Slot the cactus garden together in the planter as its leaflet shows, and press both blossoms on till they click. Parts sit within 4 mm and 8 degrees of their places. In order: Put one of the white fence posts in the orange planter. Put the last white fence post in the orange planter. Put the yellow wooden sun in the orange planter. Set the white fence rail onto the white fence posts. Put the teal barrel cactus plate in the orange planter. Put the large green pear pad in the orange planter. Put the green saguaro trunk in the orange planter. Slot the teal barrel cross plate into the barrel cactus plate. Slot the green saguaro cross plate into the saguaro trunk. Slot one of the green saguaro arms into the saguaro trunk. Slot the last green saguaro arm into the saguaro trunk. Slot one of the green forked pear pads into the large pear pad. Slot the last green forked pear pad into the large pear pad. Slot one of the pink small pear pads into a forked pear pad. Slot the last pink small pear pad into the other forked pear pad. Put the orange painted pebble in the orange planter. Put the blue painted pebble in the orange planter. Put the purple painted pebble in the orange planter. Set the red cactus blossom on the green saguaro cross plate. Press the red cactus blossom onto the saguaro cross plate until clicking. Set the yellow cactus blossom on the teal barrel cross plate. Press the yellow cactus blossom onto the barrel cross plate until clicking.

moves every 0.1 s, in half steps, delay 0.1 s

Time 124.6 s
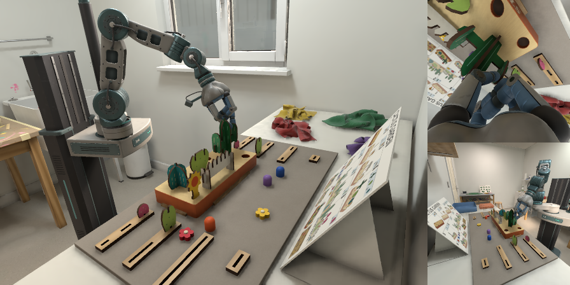C523 R509578474543585471557499582001t500490658i477500596m500511659r516500625e417491491

R500500498t500491500m500505500
Rt500492499m500506500
Rt500492499
Rm500505500
Rt500500501
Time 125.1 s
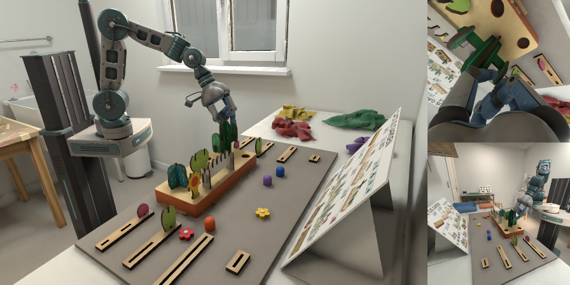C523 R509578474543586471557499582013t500483657i477500596m500515659r516500625e417491491

Rt500502500m500501499
R500500502
hold
hold
Rm500501500
